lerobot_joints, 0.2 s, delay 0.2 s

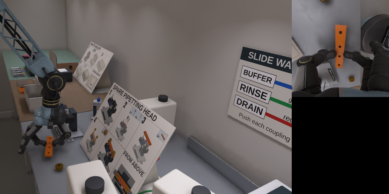R joints 36 45 28 111 -34 38 -161, 629 -149 25, -9 1 -100, -99 8 9, 18, tips 0 -23 159, 30 95 176, 0 18 160, -30 95 176. Torso joints 477. Camera 636 -1048 592, 38 85 -37, 92 -37 8
{"j1.pos": 36.3, "j2.pos": 44.5, "j3.pos": 28.1, "j4.pos": 111.2, "j5.pos": -33.7, "j6.pos": 38.4, "j7.pos": -161.1, "grip.pos": 12, "thumb_x.pos": 0.0, "thumb_y.pos": -23.0, "thumb_z.pos": 158.6, "index_x.pos": 30.3, "index_y.pos": 95.0, "index_z.pos": 175.7, "middle_x.pos": 0.0, "middle_y.pos": 18.4, "middle_z.pos": 160.1, "ring_x.pos": -30.3, "ring_y.pos": 95.1, "ring_z.pos": 176.0, "t1.pos": 477.3}

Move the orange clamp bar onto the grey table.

{"j1.pos": 36.1, "j2.pos": 45.8, "j3.pos": 27.9, "j4.pos": 111.3, "j5.pos": -35.6, "j6.pos": 37.2, "j7.pos": -159.6, "grip.pos": 2, "thumb_x.pos": 0.0, "thumb_y.pos": -13.2, "thumb_z.pos": 153.4, "index_x.pos": 30.3, "index_y.pos": 95.7, "index_z.pos": 175.4, "middle_x.pos": 0.0, "middle_y.pos": 2.8, "middle_z.pos": 152.0, "ring_x.pos": -30.3, "ring_y.pos": 94.8, "ring_z.pos": 176.2, "t1.pos": 477.5}
